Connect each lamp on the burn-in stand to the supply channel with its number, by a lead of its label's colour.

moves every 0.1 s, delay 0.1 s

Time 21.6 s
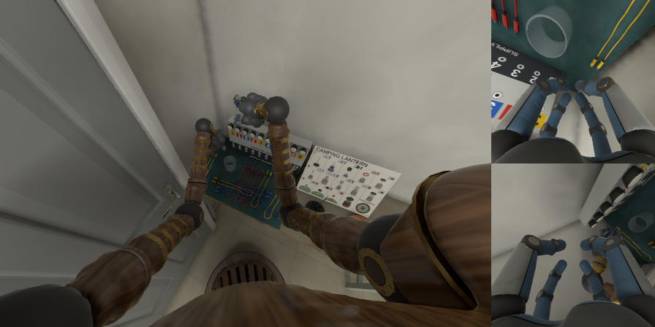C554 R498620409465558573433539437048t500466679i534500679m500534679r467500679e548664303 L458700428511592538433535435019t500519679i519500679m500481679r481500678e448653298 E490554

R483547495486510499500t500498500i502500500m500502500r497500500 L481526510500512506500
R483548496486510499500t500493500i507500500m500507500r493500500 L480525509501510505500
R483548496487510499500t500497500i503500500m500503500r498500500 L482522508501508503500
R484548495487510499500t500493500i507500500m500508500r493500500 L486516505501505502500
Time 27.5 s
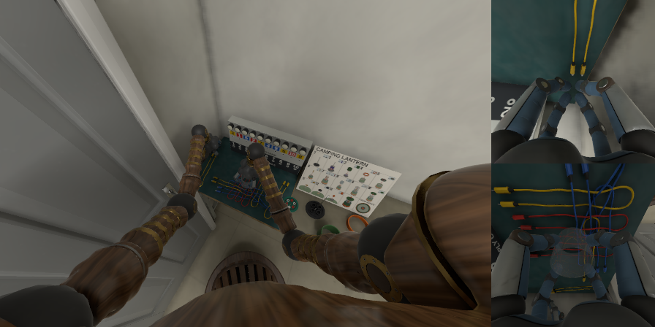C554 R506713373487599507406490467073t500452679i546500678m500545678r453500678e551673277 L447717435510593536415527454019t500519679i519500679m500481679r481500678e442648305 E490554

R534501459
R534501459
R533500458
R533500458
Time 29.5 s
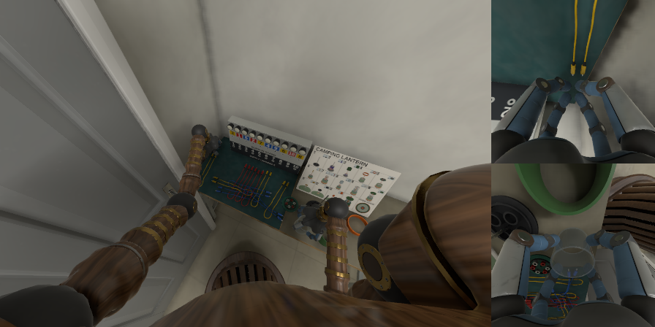C554 R578720311487599506406490467073t500452679i547500679m500545678r454500678e566664205 L447717436509593536415527454019t500519679i519500679m500481679r481500678e442648306 E490554

hold
hold
Rt500509497i489500496m499490497r512500496
Rt500503499i496500499m500496499r505500499
Rt500499500i501500500m500501500r499500500
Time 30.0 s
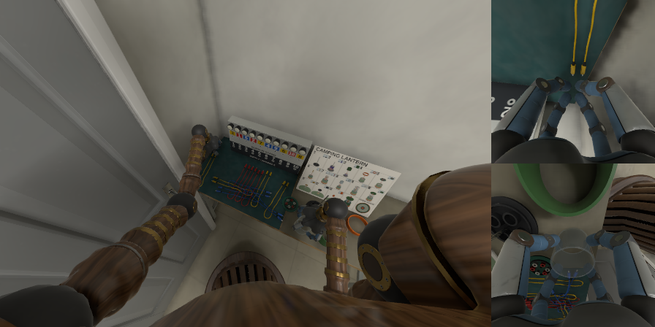C554 R578721311488599506406490467074t500452678i547500678m500546678r453500678e566664205 L447717436509593536415527454019t500519679i519500679m500481679r481500678e442648306 E490554

Ri501500500r499500500
Rt500498500i502500500m500501500r498500500
Rt500498500i502500500m500502500r498500500
Rt500496500i504500500m500503500r497500500
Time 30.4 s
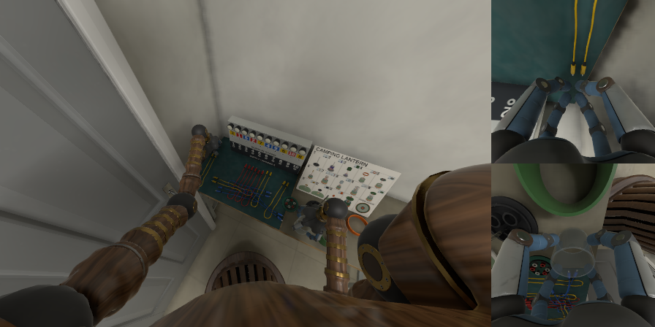C554 R578721311488599506406490467078t500450679i549500679m500548678r451500679e566664205 L447717436509593536415527454019t500519679i519500679m500481679r481500678e442648306 E490554

Rt500498500i503500500
Rt500499500i503500500m500503500r497500500
Rt500499500m500503500
Rt500498500i502500500m500504500r497500500
Rt500497500i502500500r497500500
Rt500498500
Rm500501500
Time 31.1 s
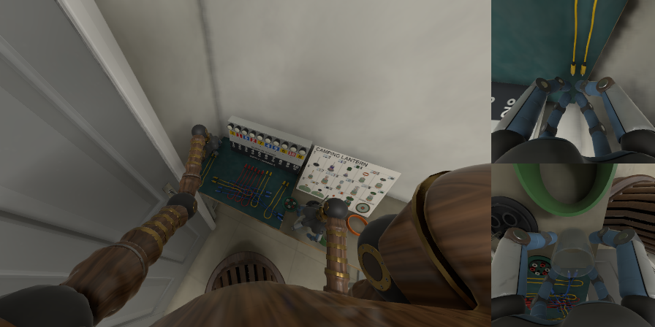C554 R578721311488599506406490467090t500445679i555500679m500555679r445500679e566664205 L447717436509593536415527454019t500519679i519500679m500481679r481500678e442648306 E490554

Rt500498500i503500500m500503500r498500500
Rr498500500
Rt500498500r498500500
R500498499t500498500i502500500m500502500r498500500
R500495499
R500488499
R500481499
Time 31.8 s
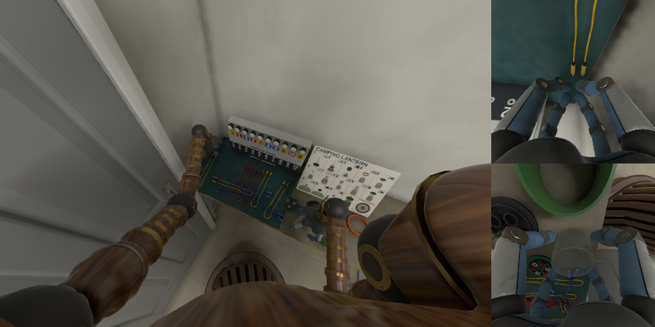C554 R579720311488599506406490467097t500442679i558500679m500558679r442500679e566664205 L447717436509593536415527454019t500519679i519500679m500481679r481500678e442648306 E490554

R500476500
R500476500t500501500i499500500m500499500r501500500
R495482504t500503499i495500499m500495499r505500499
R489489509t500501500i498500500m500499500r502500500
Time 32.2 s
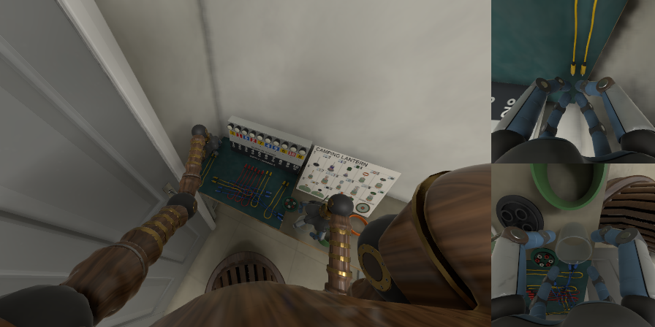C554 R579711311488599506406490467097t500442679i558500679m500558679r442500679e566665207 L447717436509593536415527454019t500519679i519500679m500481679r481500678e442648306 E490554

R479491518501500499500t500501500i499500500m500499500r502500500
R471489526503500499500t500504500i494500499m500495499r506500499
R466488531505500498500t500504500i496500500m500496500r504500500
R463489533507500496500t500504500i496500500r504500500
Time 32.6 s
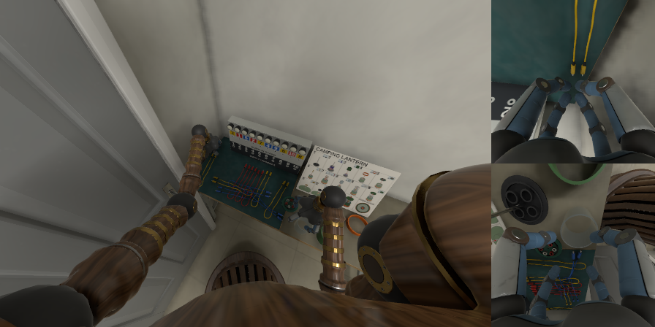C554 R570706319489599508406492467091t500444678i555500678m500555678r446500678e567668215 L447717436509593536415527454019t500519679i519500679m500481679r481500678e442648306 E490554

R463489534509501495500t500504501i497500501m500497501r503500501
R464490534510501495500t500504501i496500501m500496501r504500501
R465491530511500494500t500505500i496500500m500496500r504500500
R467491527513501494500t500506500i495500500m500495500r505500500
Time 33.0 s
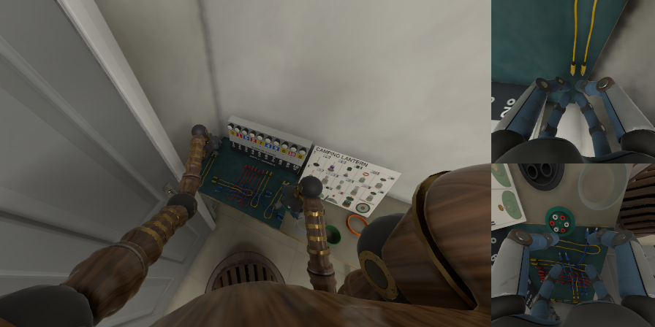C554 R555701335496598520406503467081t500450679i550500679m500550679r451500679e567671224 L447717436509593536415527454019t500519679i519500679m500481679r481500678e442648306 E490554

R469491522514501493500t500502500i499500500m500499500r501500500
R471491518515501492500t500504499i494500499m500495499r506500499
R473491516516501492500t500502500i498500500m500499500r502500500
R473492515517501491500t500505500i495500500m500496500r505500500
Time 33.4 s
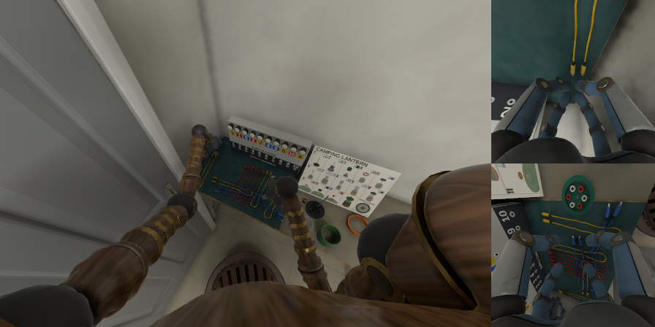C554 R541697346508592539406520471072t500455679i546500679m500546679r455500679e568672228 L447717436509593536415527454019t500519679i519500679m500481679r481500678e442648305 E490554

R473492515517501491500t500504500i496500500m500496500
R474492515516501491500t500505500i495500500m500496500r505500500
R474493515516501491500i496500500m500496500
R473493515516501491500t500504500i495500500m500496500r505500500
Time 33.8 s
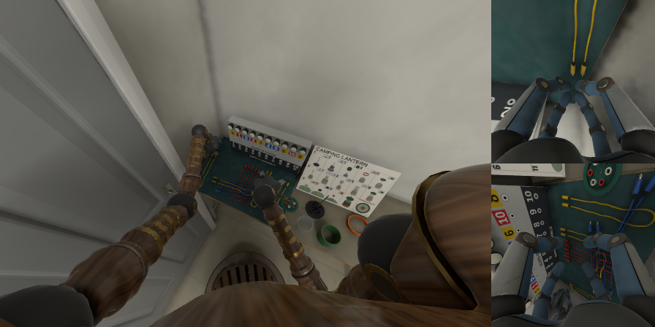C554 R530693354520578559410539480062t500460679i540500679m500542678r460500679e569672230 L447717436509593536415527454019t500519679i519500679m500481679r481500678e442648306 E490554

R473492515516500492500t500503500m500496500
R474492515516500492500t500504500i495500500m500496500r505500500
R474492516516501491500t500503500m500496500
R474493516516501491500t500504500i496500500m500496500r504500500
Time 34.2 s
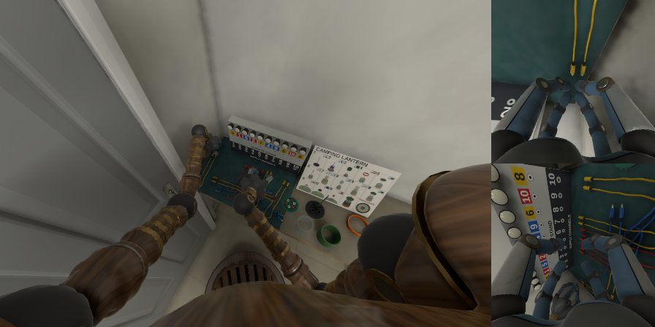C554 R519689362530558575416554492053t500465679i535500679m500537679r465500679e567673236 L447717436509593536415527454019t500519679i519500679m500481679r481500678e442648306 E490554

R473493516516501491500m500496500
R474493516516501491500t500504500i496500500m500496500r504500500
R474492516516501491500m500496500
R474492516516501492500t500501499i498500499m500499499r502500499
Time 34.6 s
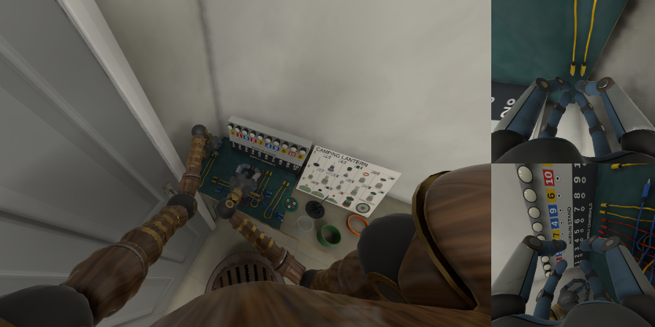C554 R507686370539533586425565509044t500469679i531500679m500533679r469500679e561675245 L447717436509593536415527454019t500519679i519500679m500481679r481500678e442648305 E490554

R475493515515500492500t500504498i493500497m500494497r507500497
R478494514513500492500t500501500i499500500m500497500r502500500
R484495511510500494500t500502500i497500499m500497500r504500499
R489496507507500496500t500505498i493500497m500493497r507500497
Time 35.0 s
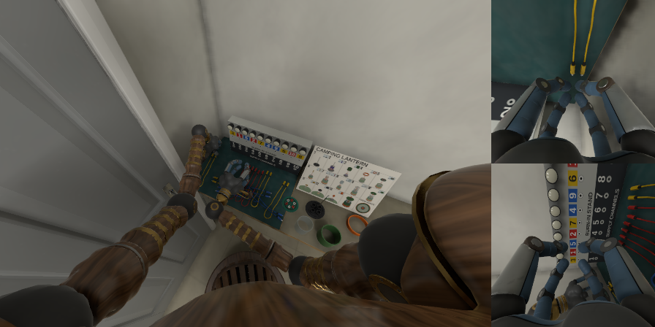C554 R496682377543508590434570525035t500473678i526500677m500528677r474500677e553675256 L447717436509593537415527454019t500519679i519500679m500481679r481500678e442648305 E490554

R494498502504500498500t500500501i501500501m500501501r498500501
Rt500499501i501500501m500500501r500500501
R501500499t500503499i496500499m500496499r504500499
Rt500499500i503500501m500501501r497500501
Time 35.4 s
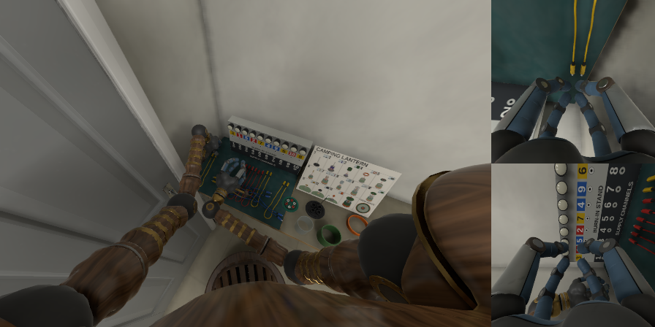C554 R493680379543500590436571531033t500474678i525500677m500526678r475500678e550675260 L447717436510593536415527454019t500519679i519500679m500481679r481500678e442648305 E490554

Rt500498501
hold
L501501499
L501506500500501500500
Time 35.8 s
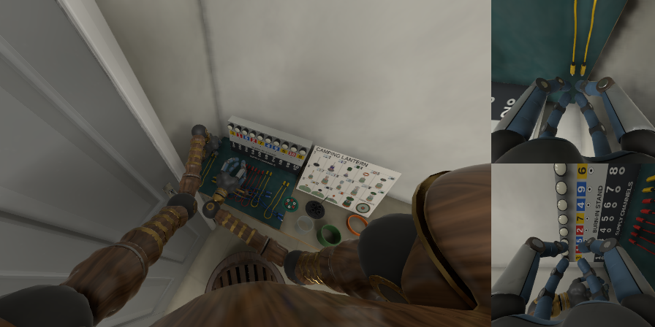C554 R493681379543500590436571530034t500473679i527500678m500527678r473500678e551675260 L447717436510593536415527454019t500519679i519500679m500481679r481500678e442648305 E490554

L501512502500503500500
L502517503500504500500
R500499499 L502520502500503501500
L502517502
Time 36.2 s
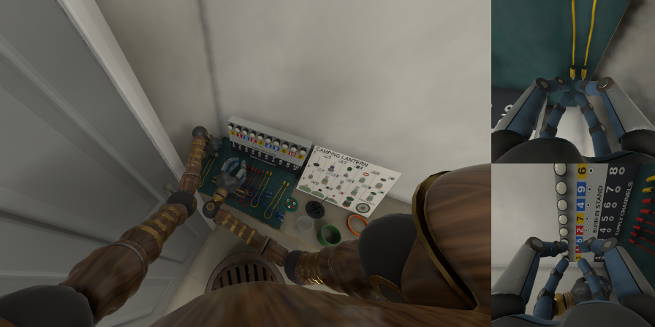C554 R493681379543500590436571530035t500473679i528500678m500527678r473500679e551675260 L447722437511593536414527457019t500519679i519500679m500481679r481500678e442646307 E490554

L501512501500501500500
L501507499
L500503499
hold
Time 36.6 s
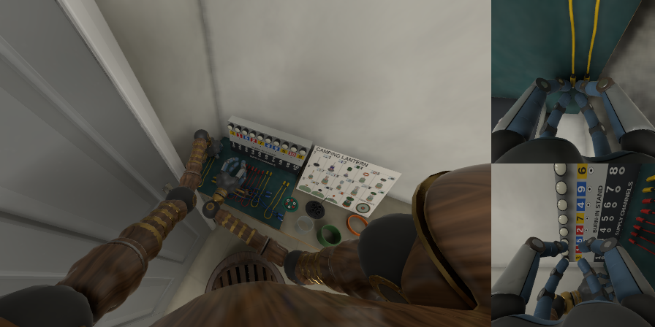C554 R493681379543500590436571530035t500473679i528500678m500527678r473500679e551675259 L448729438511593535413526459018t500519678i519500679m500481679r481500678e442644310 E490554

hold
hold
Lt500496500i496500500m500504500r504500500
hold
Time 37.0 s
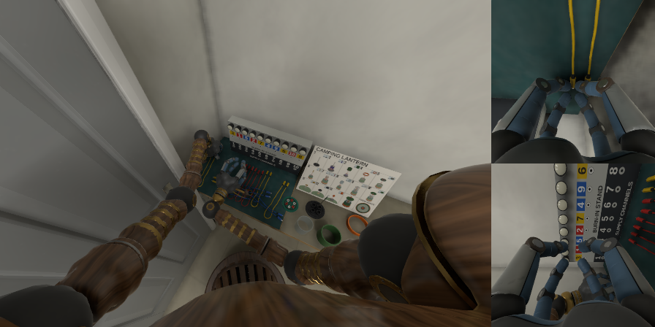C554 R493681379543500590436571530035t500473679i528500678m500527678r473500679e551675259 L448729438511593535413526459018t500519678i519500679m500481679r481500678e442644310 E490554

Lt500495500i495500500m500505500r505500500
Lt500502500i501500500m500505500r505500500
Lm500505500r505500500
Lm500505500r505500500
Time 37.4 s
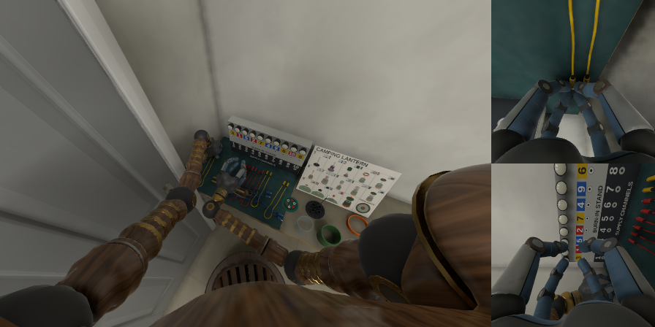C554 R493681379543500590436571530035t500473679i528500678m500527678r473500679e551675260 L448729438511593535413526459010t500516679i517499680m500486679r486500679e442644310 E490554

Lm500506500r506500500
Li499501499r504499499
Lt500489495i483501492m499516490r516499490
Lt500481489i472501483m499527479r527499480
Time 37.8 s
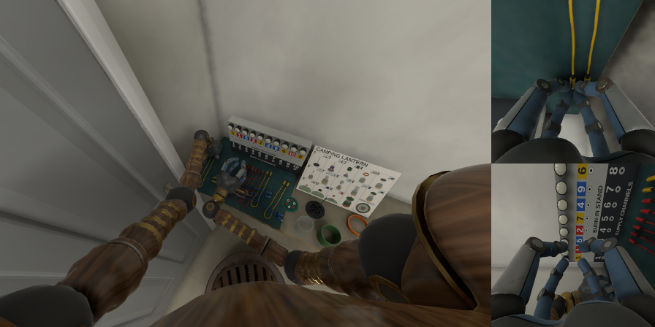C554 R493681379543500590436571530035t500473679i528500678m500527678r472500679e551675259 L448729438511593535413526459008t500518679i518499679m501490681r490501680e442644310 E490554

Lm498526480r526498481
Lm498525482
Lt500503501i501501501m498501500r501498500
Lt500492495i485501491m498516490r516498490
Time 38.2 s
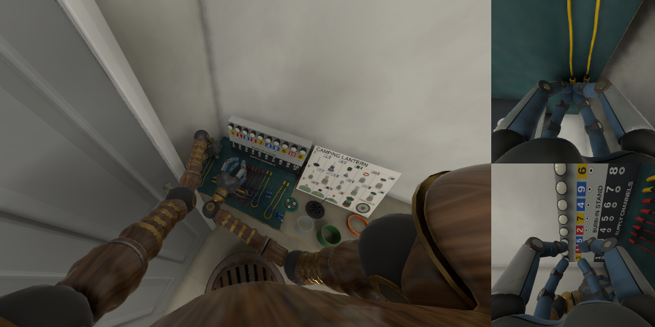C554 R493681379543500590436571530035t500473679i528500678m500527678r473500679e551675259 L448729438511593535413526459002t500514677i514499677m502492678r493502678e442644310 E490554

Lt500480487i470500478m498532475r532498475
Lt500480488i470500479m499532476r531498476
L500498499t500489494i482501489m498517487r516498488
Lt500499500i498501498m498499497r498498498
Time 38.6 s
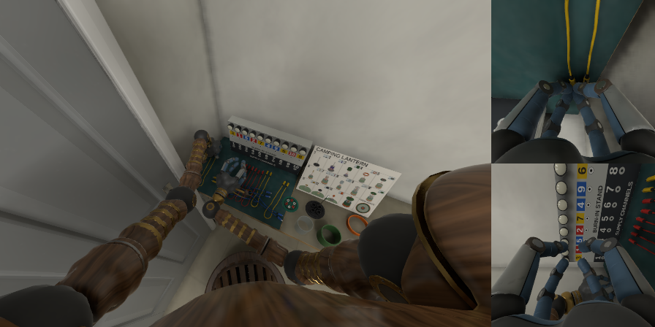C554 R493681379543500590436571530035t500473679i528500678m500527678r473500679e551675259 L448729438511593535413526459002t500514677i513499677m502492678r493502678e442644310 E490554

Lt500504502i504501502m499491501r490498501
Li503501501m499501501r501499501
Lm500503501r502500501
hold
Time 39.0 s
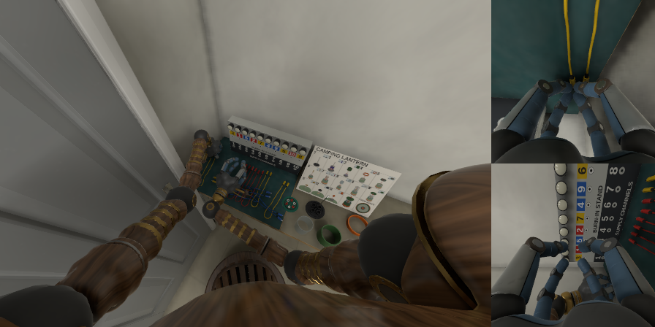C554 R493681379543500590436571530035t500473679i528500678m500527678r473500679e551675259 L448729438511593535413526459010t500516678i516500678m500486679r487500678e442644310 E490554

Lm499506499r506500499
Lt500490494i486500492m499516490r515499490
Lt500478486i470500479m499532476r531499476
Lt500474482i464500472m499537468r537498468
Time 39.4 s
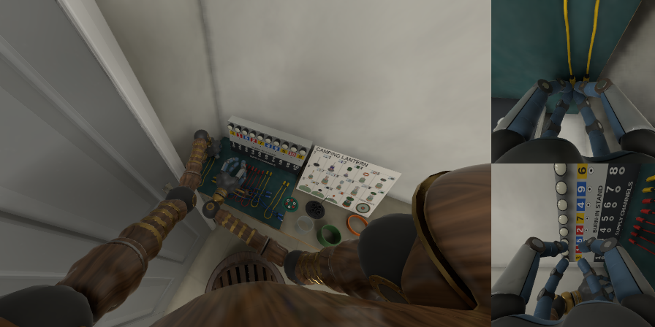C554 R493681379543500590436571530035t500473679i528500678m500527678r473500679e551675259 L448729438511593535413526459005t500516678i515500678m501491679r491502679e442644310 E490554

Lt500479487i470501479m498531476r530498477
Lt500504502i504501502m498502501r501498502
Lt500494497i490501495m499512493r511498494
Lt500482489i473500482m499529478r528498479
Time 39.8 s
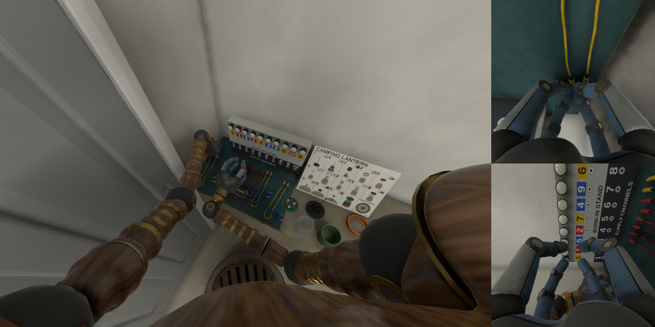C554 R493681379543500590436571530035t500473679i528500678m500527678r473500679e551675259 L448729438511593535413526459003t500514677i514500677m501491679r492502678e442644310 E490554

Lt500498501i502500501m499503499r503498500
Lt500495497i492500495m498512493r511498494
Lt500483489i475501483m498529479r528498480
Lt500496500i502500501m498504499r503499499
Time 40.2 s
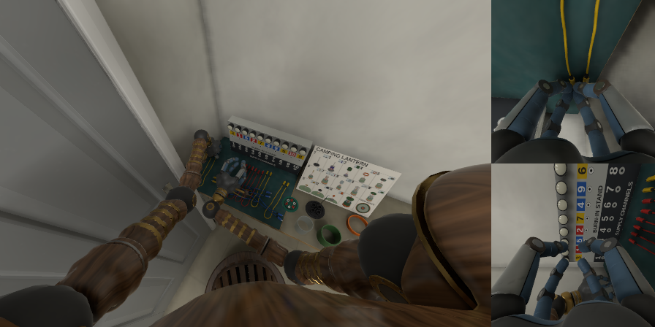C554 R493681379543500590436571530035t500473679i528500678m500527678r473500679e551675260 L448729438511593535413526459004t500515678i515500678m502490680r492501680e442644310 E490554

Lt500493496i491501495m498513492r513498492
Lt500482488i474501483m498530478r530498478
Lt500500501i498501501m498504499r503499499
Lt500501501i498501502
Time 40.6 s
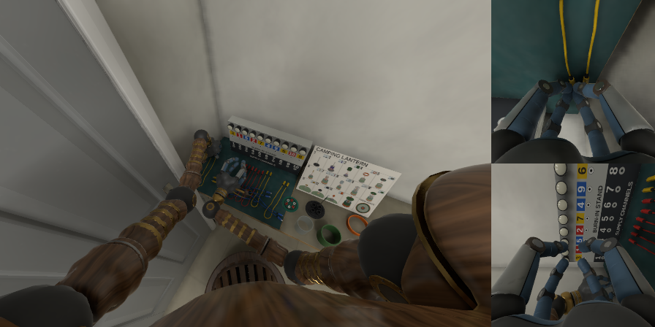C554 R493681379543500590436571530035t500473679i528500678m500527678r473500679e551675260 L448729438511593535413526459003t500514678i514499677m502491679r493501679e442644310 E490554

Li497501501
Lt500492496i490500495m499514492r513499493
Lt500480488i474500481m499532478r531499479
Lt500470480i460500467m499545462r544499463
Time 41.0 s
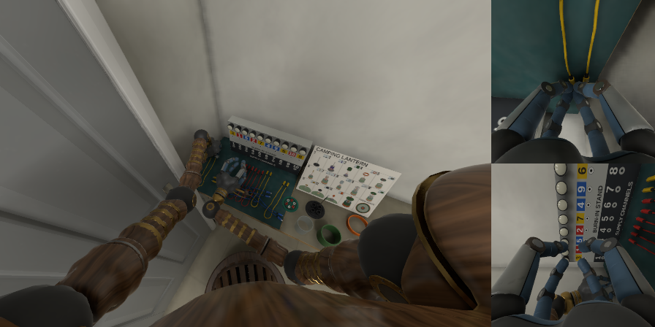C554 R493681379543500590436571530035t500473679i528500678m500527678r473500679e550675260 L448729438511593535413526459005t500514679i513500680m501490681r491501680e441644310 E490554

Lt500470478i459501465m499546460r544499461
Lt500475483i466502473m499539469r537499470
Lt500479487i471502479m499534475r532499476
Lt500478485i469502476m499536472r534499473
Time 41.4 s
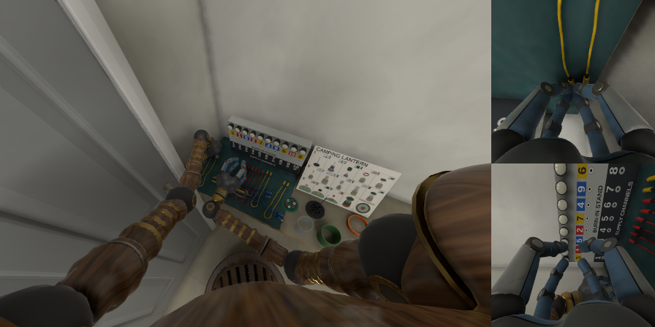C554 R493681379543500590436571530035t500473679i528500678m500527678r473500679e551675260 L448729438511593535413526459002t500512678i512498679m501491680r493501679e442644310 E490554

Lt500501500i498502500m499503498r501499499
Li495502500
Lt500499500i497501499m499506497r505499498
L500499498t500486492i480501486m499525484r524499485
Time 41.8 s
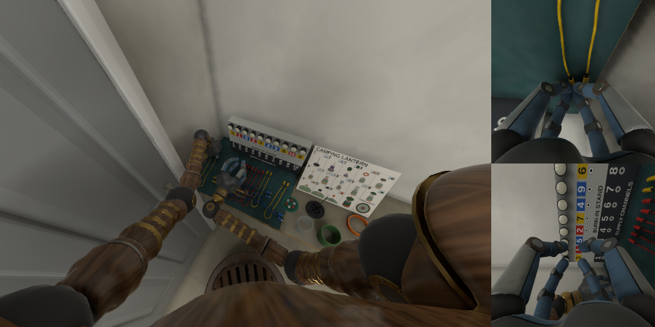C554 R493681379543500590436571530035t500473679i528500678m500527678r473500679e551675260 L448729438511593535413526459006t500514679i513499680m501489681r491501680e441644310 E490554

L502498497t500474483i465501472m500541469r539499470
L504495496t500468476i456501461m499549457r548499458
L508490494i457501462r547499459
L512487490r546499460
